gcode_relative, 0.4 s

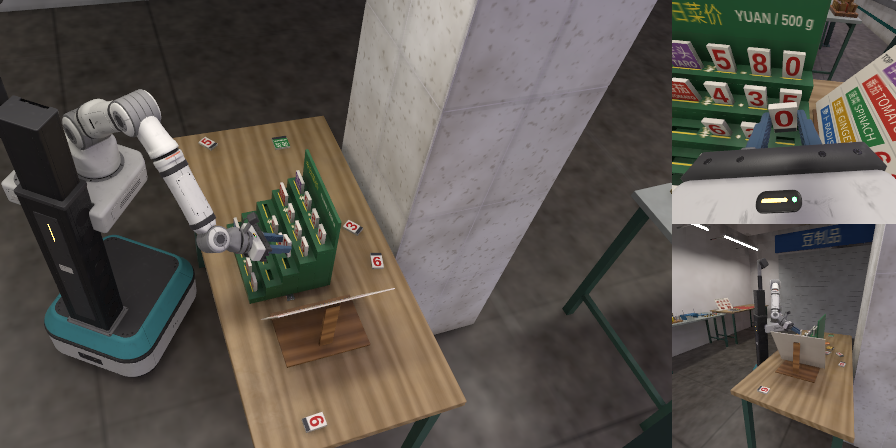R -68 -685 200, 59 -67 -45, -70 -70 13, 37. Base. Camera -1071 -1005 1572, 63 11 -77, 30 -95 11

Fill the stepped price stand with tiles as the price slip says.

G91 G1 X-4.7 Y-4.9 Z-30.9 A2.9 B-6.7 C-5.8 S1.2
